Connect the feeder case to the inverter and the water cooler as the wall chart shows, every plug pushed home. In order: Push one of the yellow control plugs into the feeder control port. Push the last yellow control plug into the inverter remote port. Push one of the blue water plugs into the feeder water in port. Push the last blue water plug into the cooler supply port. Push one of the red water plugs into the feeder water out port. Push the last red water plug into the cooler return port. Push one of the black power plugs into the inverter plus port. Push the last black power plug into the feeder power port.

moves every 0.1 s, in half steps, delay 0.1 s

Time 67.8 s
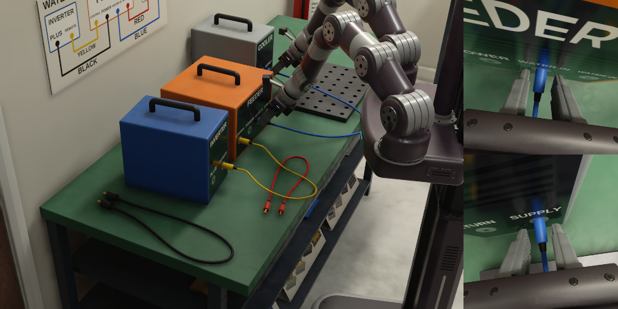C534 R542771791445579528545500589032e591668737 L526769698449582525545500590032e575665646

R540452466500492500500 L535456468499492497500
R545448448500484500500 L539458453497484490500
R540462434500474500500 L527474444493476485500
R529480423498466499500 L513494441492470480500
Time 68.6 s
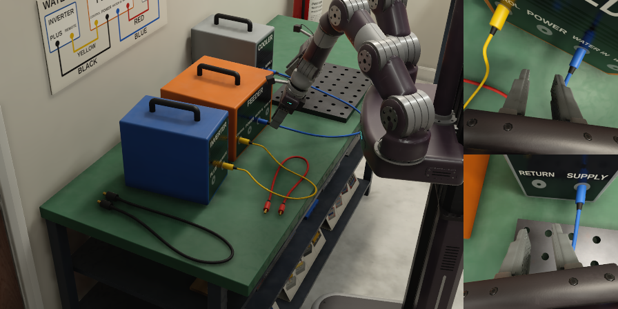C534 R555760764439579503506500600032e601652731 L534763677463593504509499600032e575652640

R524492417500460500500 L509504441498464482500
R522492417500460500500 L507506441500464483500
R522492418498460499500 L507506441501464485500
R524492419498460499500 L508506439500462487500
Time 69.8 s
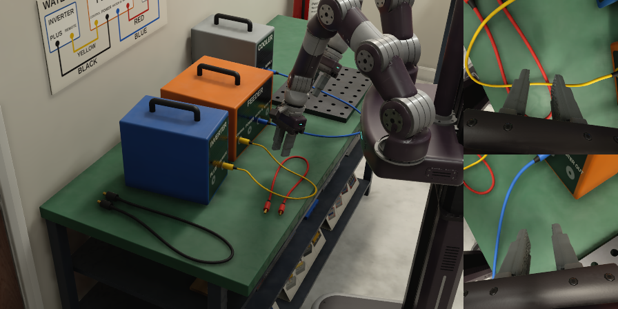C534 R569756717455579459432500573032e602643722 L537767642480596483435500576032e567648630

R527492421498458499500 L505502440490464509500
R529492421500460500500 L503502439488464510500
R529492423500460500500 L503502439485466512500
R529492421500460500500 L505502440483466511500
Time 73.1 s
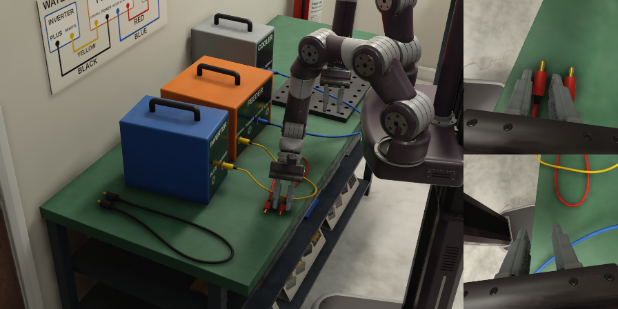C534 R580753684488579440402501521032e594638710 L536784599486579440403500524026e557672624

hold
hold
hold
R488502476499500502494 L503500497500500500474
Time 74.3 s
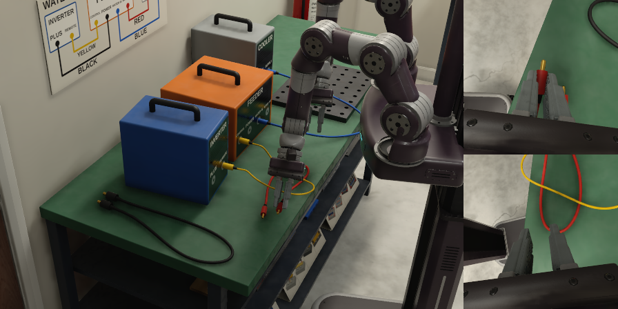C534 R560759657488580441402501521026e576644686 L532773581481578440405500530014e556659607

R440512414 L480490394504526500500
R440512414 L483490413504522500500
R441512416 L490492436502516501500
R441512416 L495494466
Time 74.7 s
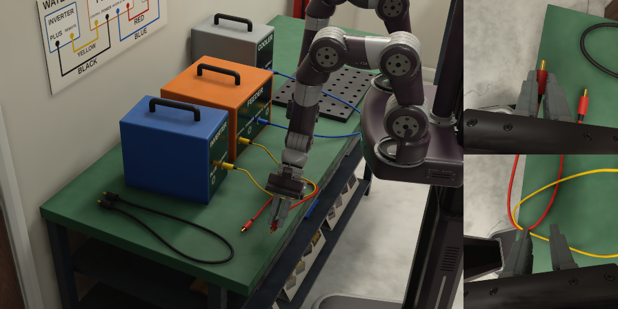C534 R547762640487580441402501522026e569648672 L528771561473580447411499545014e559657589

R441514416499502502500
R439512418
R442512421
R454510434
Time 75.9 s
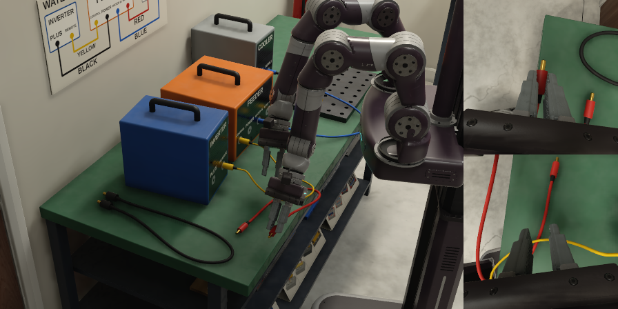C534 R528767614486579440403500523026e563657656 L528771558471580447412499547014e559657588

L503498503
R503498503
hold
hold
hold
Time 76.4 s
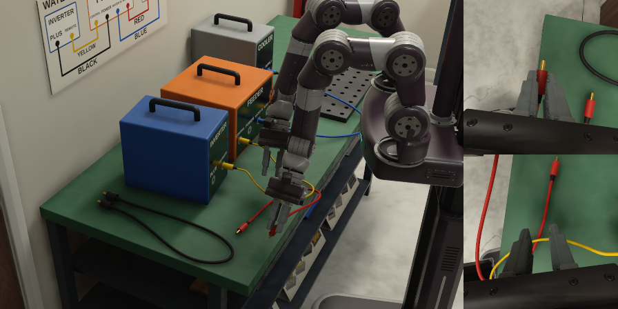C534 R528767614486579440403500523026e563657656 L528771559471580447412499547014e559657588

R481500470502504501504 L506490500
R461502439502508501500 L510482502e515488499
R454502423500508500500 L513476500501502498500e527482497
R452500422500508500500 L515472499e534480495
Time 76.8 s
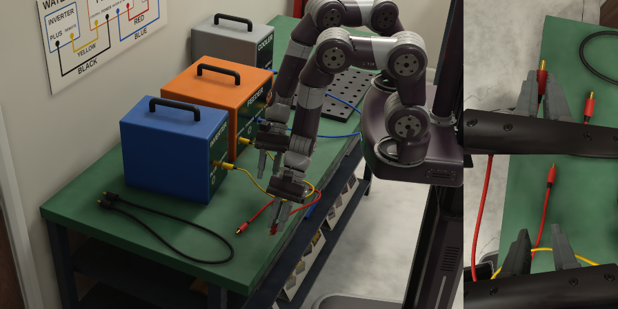C534 R523767606484580442404500526030e561660649 L529769559471580447412499547014e562654587

R452500422500510500500 L515470499e534478495
R456500428499510502500 L515470499e529478496
R472500455499506502500 L513474500498500499500
L510482502
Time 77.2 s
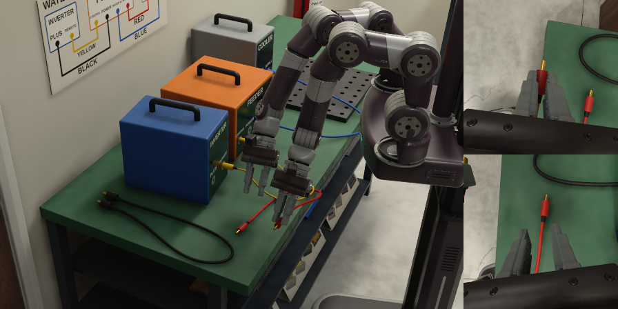C534 R513768590481580443405500532030e559664641 L532762558471580447412500548014e569649587

L506490502
R501496503
hold
hold
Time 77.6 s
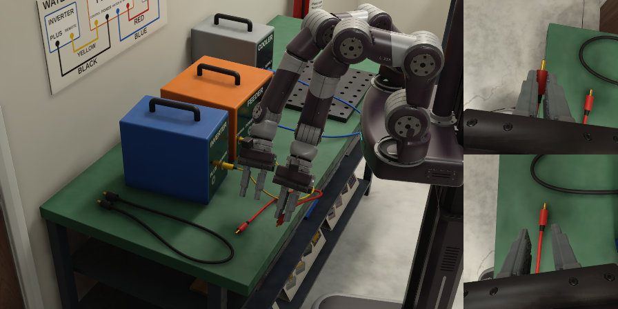C534 R512768590480580443405500532030e559664641 L532761559471580447412501548014e569649587

R495522485
R488544470
R486556463
R485552465 L502498501
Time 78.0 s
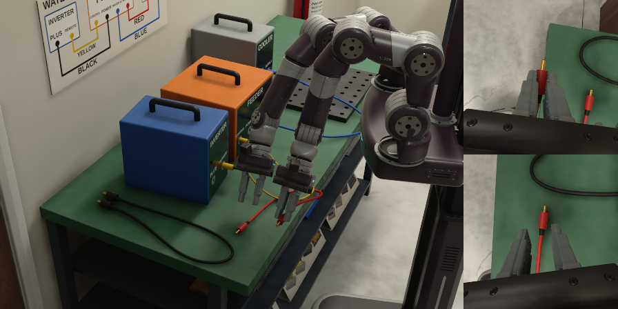C534 R510774586481580443405500532030e557673637 L532761559471580447412500548014e569649587

R490546471
R493538478497502501500
R498526489
R500518496
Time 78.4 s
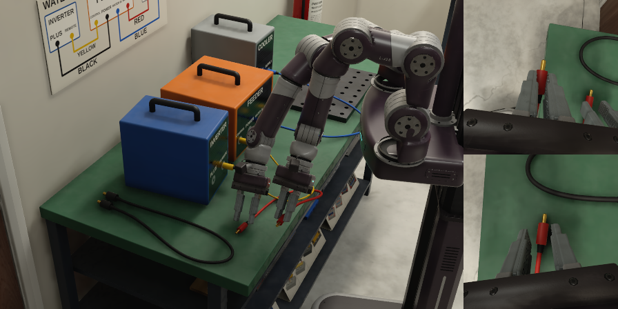C534 R508784580480579443406500533030e556682634 L532761558471580447412500548014e569649587

R500510500
R502508501
R500502500
hold
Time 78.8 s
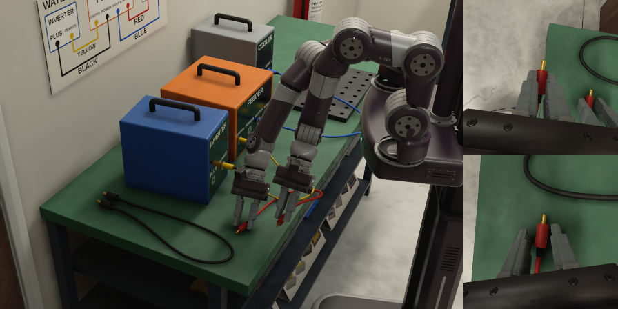C534 R508786580480579442406500533030e556684634 L532761559471580447412500548014e569649587

hold
R500502500500500500470
hold
hold
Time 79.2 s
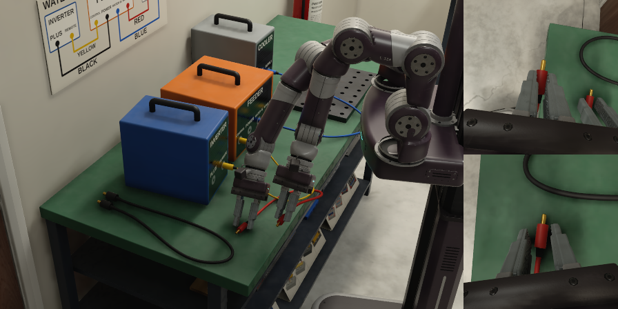C534 R508786580480579442406500533016e556684634 L532761559471580447412500548014e569649587

hold
R504498501 L503494499
R504482500 L495482485
R501458496503502499500 L487468467500502500500
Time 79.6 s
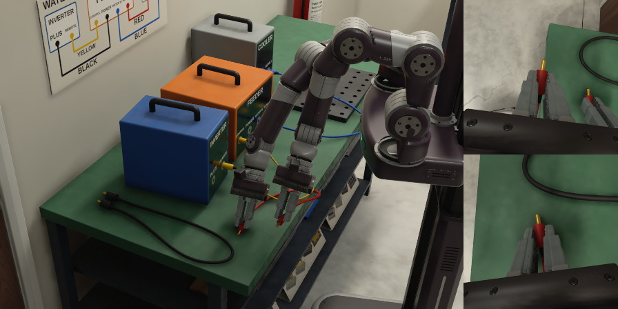C534 R508786580480579442406500533014e556683634 L532761558471580447412501548014e570648586

R498430493503504499500 L480452450500504500500
R497410490503508499500 L475440440499506502500
R492396486501512498500 L472434436499506502500
R488390485501516498500 L471432436499508502500
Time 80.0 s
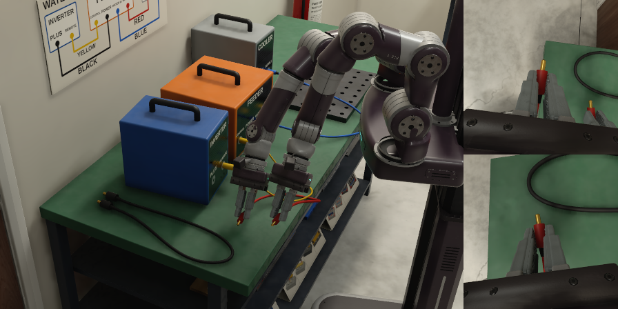C534 R506768577477580445408500539014e559669633 L526749545469580449414500551014e574640578

R488388487500518500500 L470430438497510501500
R488386491500520500500 L470428442497512501500
R494384500500520500500 L471424446499514502500
R500384506500520500500 L474420454500514500500
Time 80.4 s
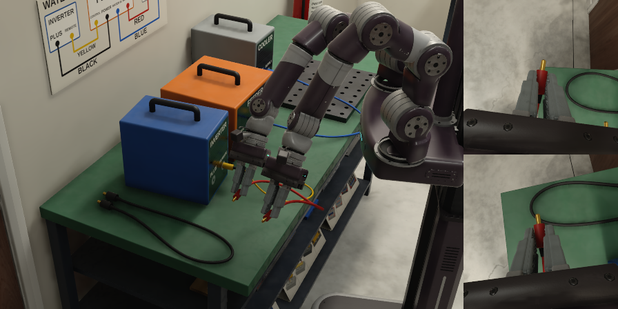C534 R503748575470580448413500550014e565653634 L521737534465580451418500558014e579631572

R502382511500520500500 L479412471497516501500
R501388513503520499500 L484410486497518501500
R501406513503518499500 L491422497499516502500
R500430511502514501500 L496442500500512500500
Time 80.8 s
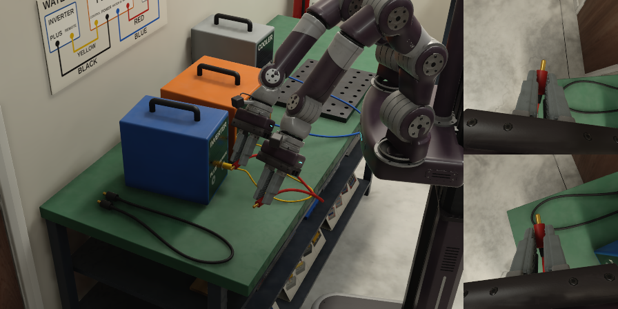C534 R503722577463580453422500562014e574640638 L516717528459580456427500568014e585621571

R500462506 L497470503
R501486503500502500500 L499490502500502500500
hold
hold
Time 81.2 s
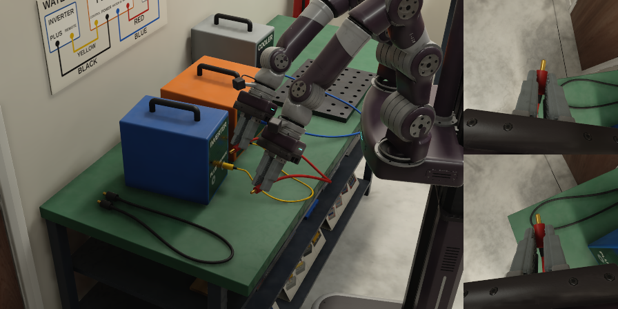C534 R503718577461580455424500565014e575638639 L516714528458580457428500570014e587619572

hold
hold
L503496503
R503498503 L503496503
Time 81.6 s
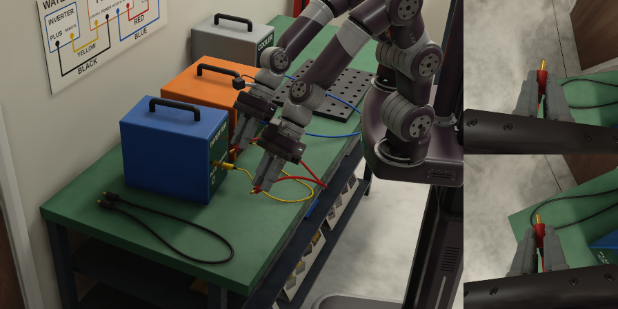C534 R503718577461580454424500565014e576638639 L516714528458580457428500570014e587619572

L503498503
hold
hold
R504496501
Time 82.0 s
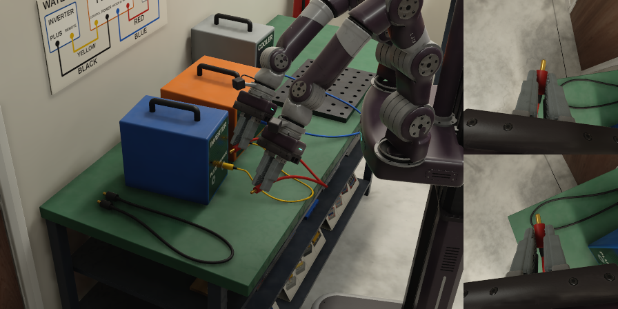C534 R503718577461580454424500565014e576638639 L516714528458580457428500570014e587619572

R509496516501500498500 L503498516500504500500
R517498540503498497500 L501498543500508500500
R525498569506498496500 L499496572500514500500
R535494596508498495500 L497496595500518500500
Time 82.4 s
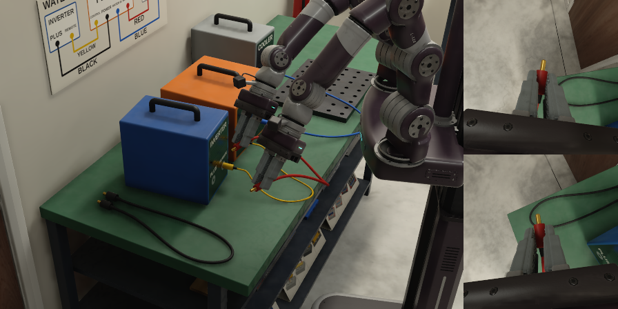C534 R505718582462581455423500564014e578634643 L515714533456580459431500572014e589618574

R542492612509498493500 L496498609500522500500
R543492614509496493500 L496500614500524500500
R542494612509496493500 L495500611503524499500
R542494612509498493500 L495500611503524499500
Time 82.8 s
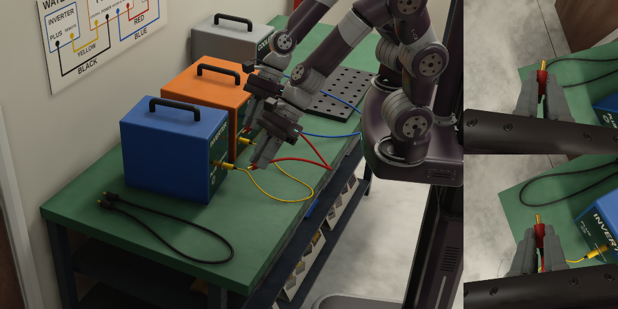C534 R513716604466585459422500563014e584626655 L514713555450579465443501582014e592618579

R543494614510500491500 L497502612503524499500
R543494614510500491500 L501500613502524501500
R543496614509502493500 L504500615502522501500
R541496613508508495500 L509500612501522498500
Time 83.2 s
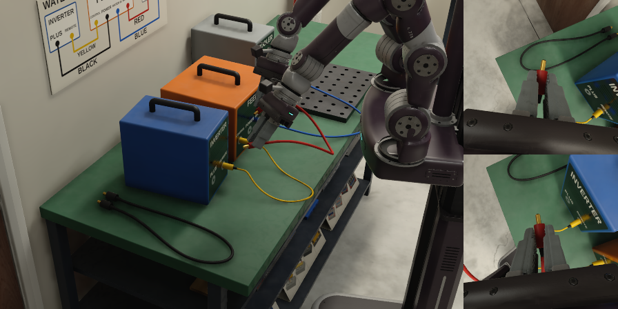C534 R522715630471589464422500563014e592620665 L513713581445579474458500591014e593618584

R539496613506512496500 L514502612501522498500
R539498613505516498500 L518502611503522499500
R539500613503522497500 L523502611503522499500
R537500614503528499500 L527504610503522497500
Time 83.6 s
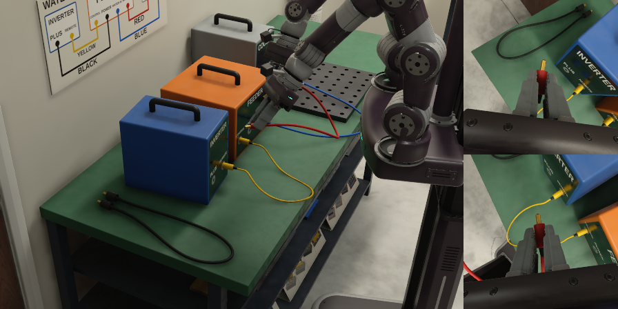C534 R529714651469590468429500570014e602617672 L515714602443580482470501596014e592619589

R535500613502530501500 L529504607503522497500
R537502614502532501500 L531504607501522498500
R537502614502534501500 L532506608501522498500
R534502615502536501500 L535506607503520499500
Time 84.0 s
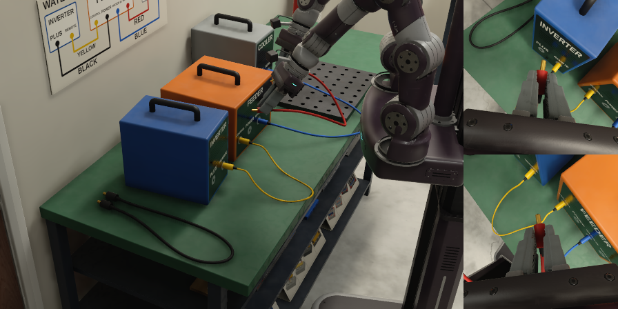C534 R536714674462589475445500584014e609615676 L521715624441580490485501599014e591620596

R534504615502536501500 L535508607503520499500
R532508614501536503500 L533512606501520496500
R527514617501538503500 L534516604501520496500
R523520615500538504500 L534520602503520499500
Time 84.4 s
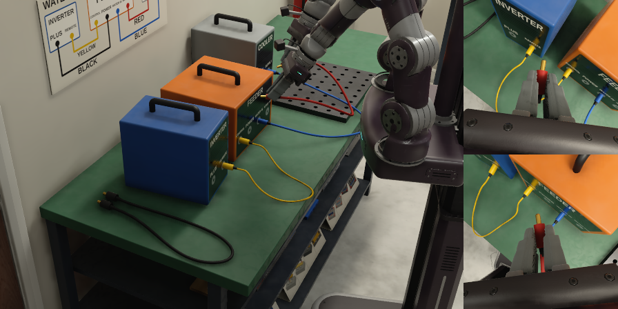C534 R543715698454588485468500595014e611616680 L528717646442581498499501600014e590623607

R519526616502538505500 L534526602502518501500
R517532615504540508500 L534530602502516501500
R512536611503540510500 L536534599503516499500
R509538608503540510500 L535536596503516499500
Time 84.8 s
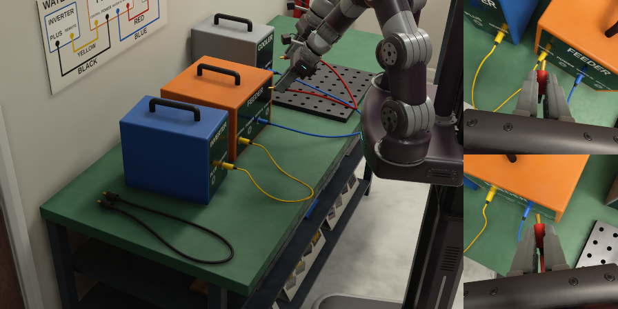C534 R547721722448585498495499600014e607619690 L535723668442581505510501599014e590629620

R507542607505540510500 L535542594502516501500
R505546608505540510500 L534546592502516501500
R503554606503538510500 L531554588502518501500
R502562599503536510500 L528564581502518501500
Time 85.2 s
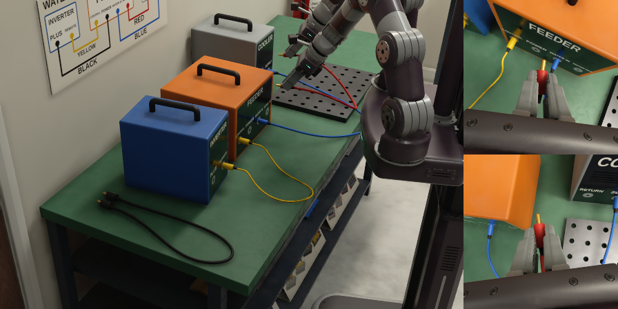C534 R548731744444581514523499597014e602628704 L542732688443581511521501598014e591640633

R499572589504530508500 L525576571503520499500
R494582574502524505500 L521586559503520499500
R489592558503518503500 L515592546501520498500
R484600543502510501500 L508596535501520498500
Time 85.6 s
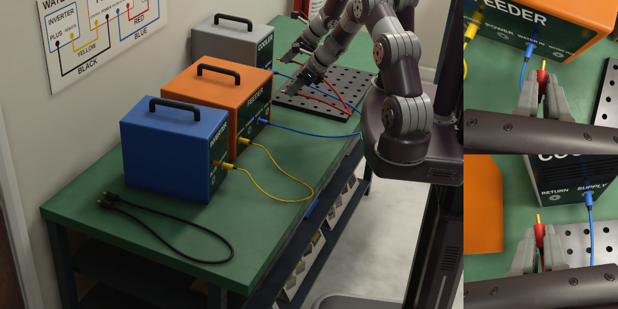C534 R547748761444579525541501591014e597644717 L546749702445581519534501594014e591654644

R479596535501506498500 L498592529501518496500
R470584529 L486580527501514496500
R465562525503502499500 L476558523503510499500
R466534517 L475534516
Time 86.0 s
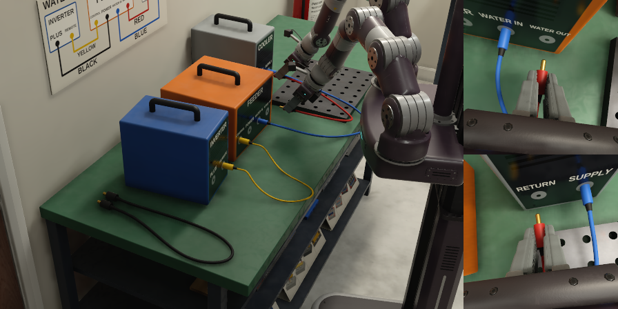C534 R541768770446580527544500590014e590661725 L544768709449583525544500590014e587668650

R477514511 L480516508
hold
L498498499
R501496498
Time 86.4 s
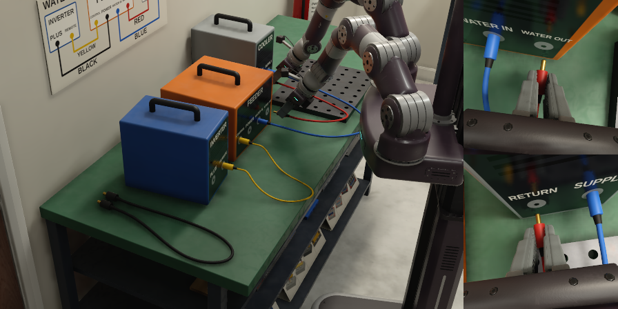C534 R538771771446579527544499590014e588663726 L541770711449582526545500589014e586671651

hold
hold
hold
hold
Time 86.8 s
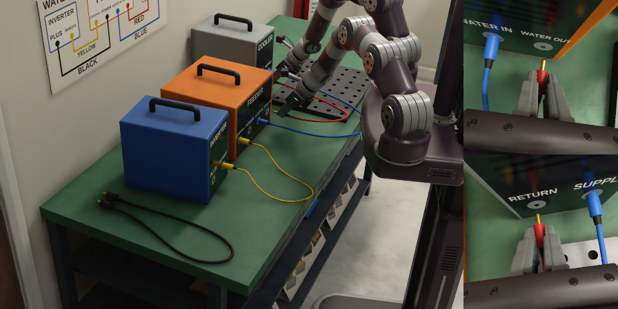C534 R538771771446579527544499590014e588664726 L541770711449582526545500589014e585671651

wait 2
R493502502500502500500
R485504505
R485504505
R488498504
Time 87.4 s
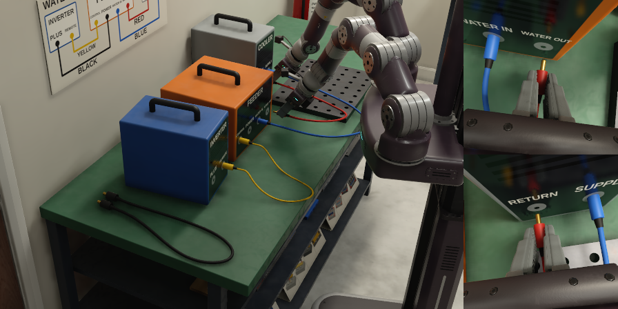C534 R536771772446579528545500589014e586665726 L541770711449582526545500589014e585671651

R490496503
R490496503500500500500
hold
R496498500
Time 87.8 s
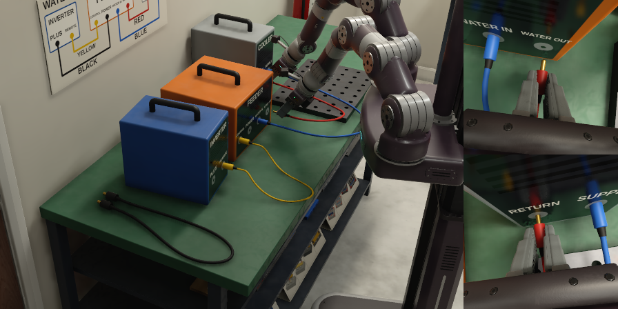C534 R534771773446580528545500589014e585666727 L541770711449582526545500589014e585671651

hold
hold
hold
R494498500
R488498504
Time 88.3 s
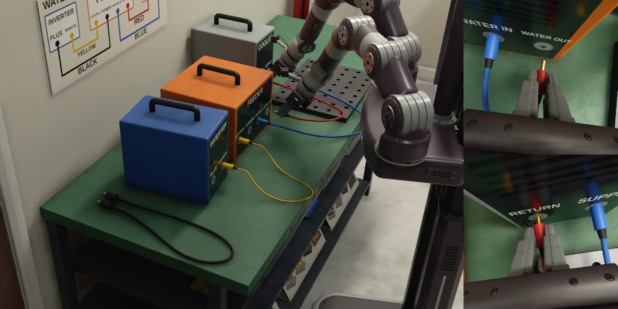C534 R533771774446580528545500589014e585666727 L541770711449582526545500589014e585671651

R483498506
R483498506
R480498508
R478498509
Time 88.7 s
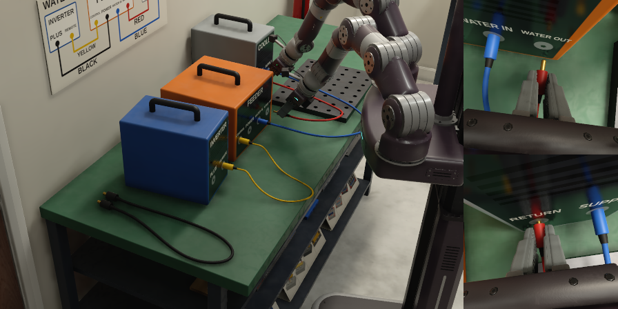C534 R532771774447580527545500589014e583666728 L542770710449582526545500589014e585671651

R478498509 L498500499
R485498505
R491498501
R498498499
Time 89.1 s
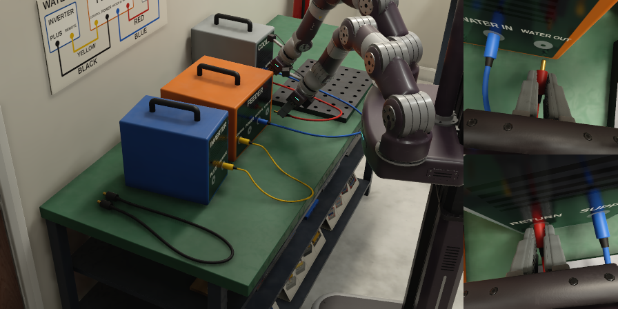C534 R531771775447580527545500589014e583666728 L542770711449582526545500589014e586671651

R501498496
R504498495
hold
hold
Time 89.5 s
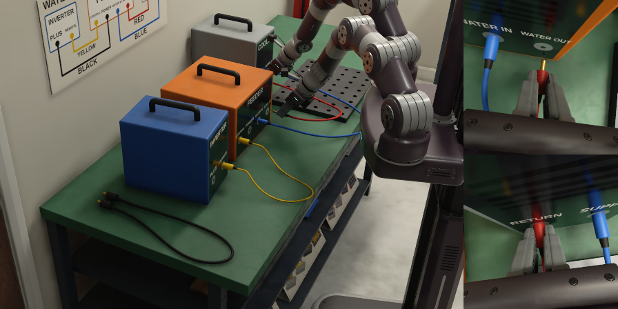C534 R531771775446580528545499589014e583666727 L541770711449582525545500589014e585671651

hold
hold
L489500500497500497500
L477502504496500492500
L479500505
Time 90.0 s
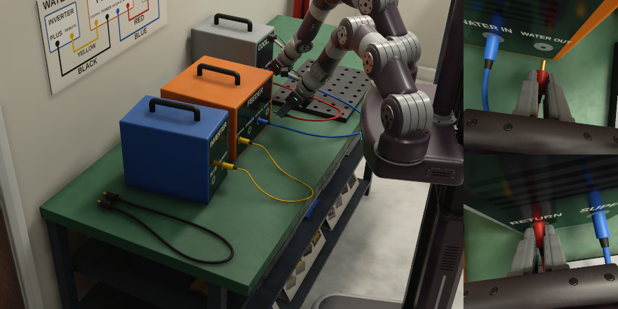C534 R531771775446579528545500589014e584666727 L539771711451584524544500590014e583672651

L486498503
L490498503
L490496503
L494496500
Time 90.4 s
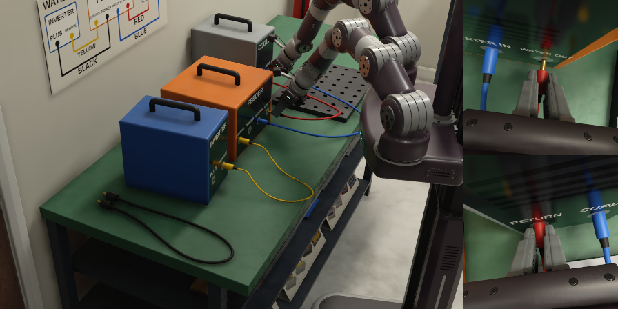C534 R531771775446579528545499589014e584666727 L536771713452585524544500590014e582673651

hold
hold
hold
L495498502
L487498506
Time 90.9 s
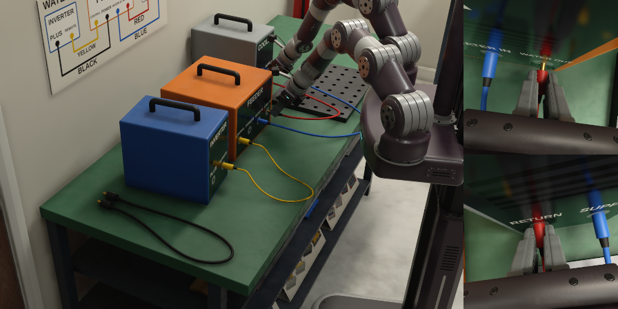C534 R531771775446579528545499589014e584666727 L535771713452585524544500590014e581674651

L485496507501500503500
L485496507
L482496508
L479496511
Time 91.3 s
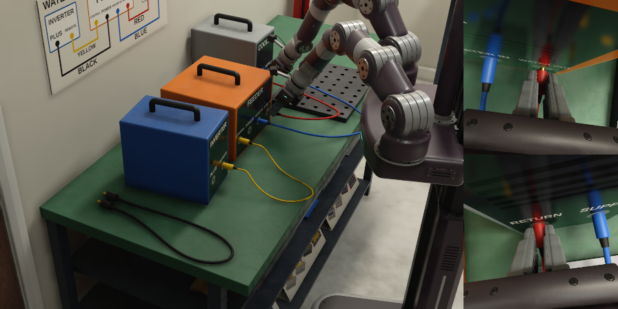C534 R531772775446579528545500589014e583667727 L533771714452585523544501590014e580676652

hold
hold
L492496504
L498496499
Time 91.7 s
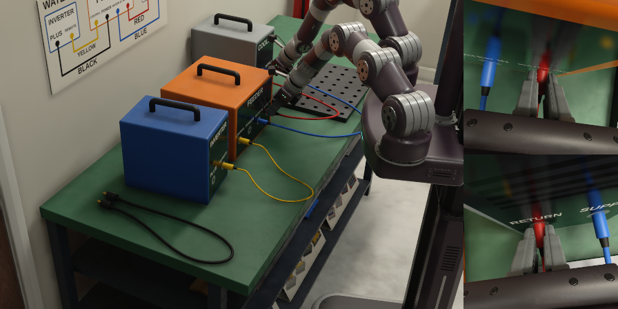C534 R531772775446579528545499589014e583667727 L533771714453585523544501590014e580676652

L503496499
L505496498
hold
L505496498
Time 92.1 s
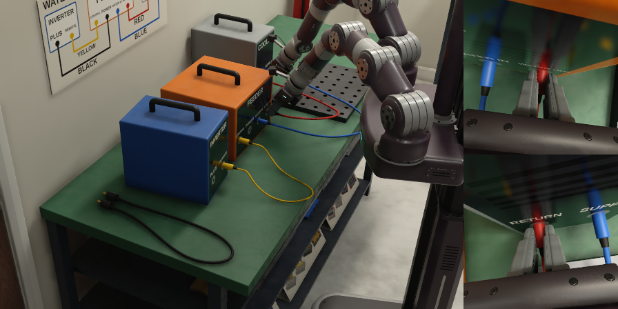C534 R531771775446579528545499589014e584666727 L533771714452584524544500590014e580675652

hold
hold
R504498495500500500518 L505496498500500500519
hold
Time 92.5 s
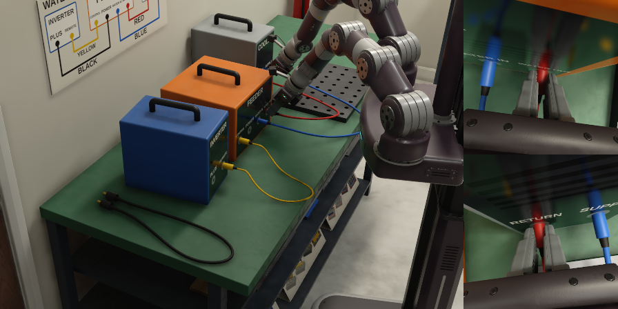C534 R531772775446579528545499589014e584666727 L533771714452584523544500590029e580675652

L504498495
hold
R506488496 L507490494
R514474490 L517476489
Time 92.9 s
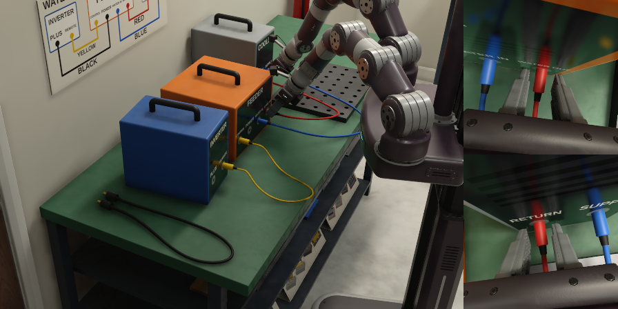C534 R532771774446579528545500589032e584666727 L534770714452584524544500590033e581675651

R523454479501500503500 L526458476502500501500
R526434465 L527442457503498503500
R509424446500498504500e514432463 L512440432504496508500
R479424430502494505500 L490450411504494512500
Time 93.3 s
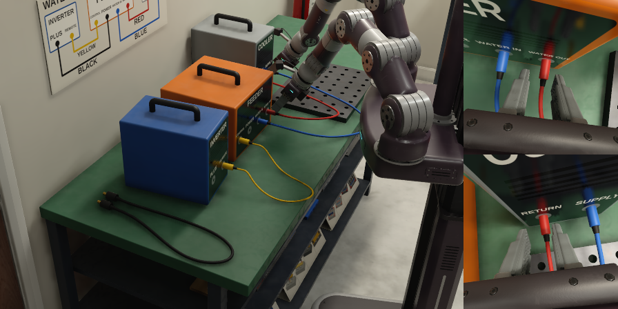C534 R535759768444578528545500589032e588654721 L538760706449582525543500590033e584661646

R455426426504494508500 L471462400504492512500
R446428422504494508500 L462466394504490512500
R447426418503494510500 L463468392504490512500
R450426417501492509500 L465470393504490512500
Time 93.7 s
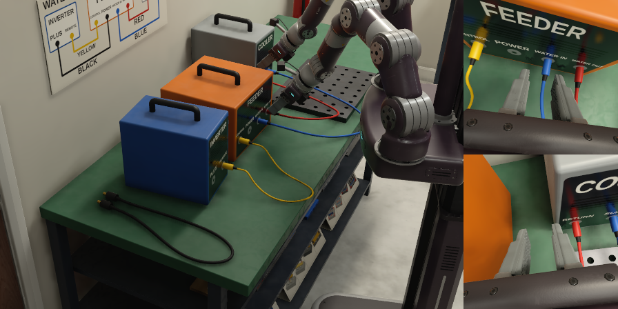C534 R525744753439574528542499591032e588644707 L531753686440576525539499592033e583651634

R453426419502492507500 L467474394502490511500
R454428417502494507500 L466478391501490509500
R453428414502494507500 L465482389502490507500
R453428414502492507500 L465486389500490504500
